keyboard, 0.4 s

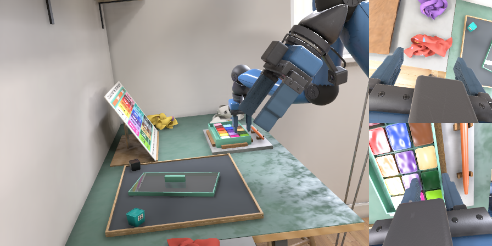R 191 391 1331, -1 98 21, 100 0 6, 42. L 106 144 568, -64 77 -5, -7 0 100, 94. Camera 457, -2 25 97, 100 10 0

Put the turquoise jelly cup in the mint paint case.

R> r4 z5
